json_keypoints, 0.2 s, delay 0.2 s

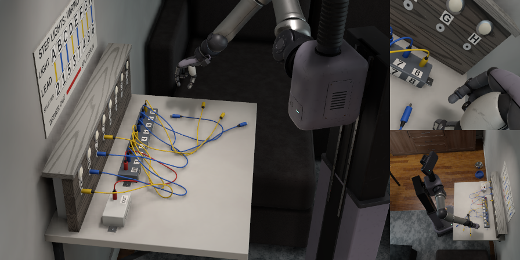R 303 -512 127, 13 13 -98, 78 -63 2, 16, tips 12 20 104, 13 59 105, 5 37 61, -8 34 55. Base. Camera 782 1289 1213, -23 -79 -57, -96 27 2
{"arm": {"points": [286.9, -527.8, 245.0, 289.2, -501.2, 126.7, 316.9, -523.6, 127.5], "thumb": [12.2, 19.9, 104.0], "index": [12.8, 59.3, 105.4], "middle": [5.2, 37.0, 61.4], "ring": [-8.4, 33.8, 55.2]}, "base": [0.0, 0.0, 0.000]}

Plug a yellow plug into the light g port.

{"arm": {"points": [238.0, -424.9, 216.1, 196.3, -460.1, 107.7, 225.1, -481.0, 109.3], "thumb": [12.3, 19.9, 104.0], "index": [12.5, 59.0, 105.4], "middle": [5.0, 37.2, 61.8], "ring": [-8.3, 33.8, 55.3]}, "base": [0.2, -0.1, 0.000]}
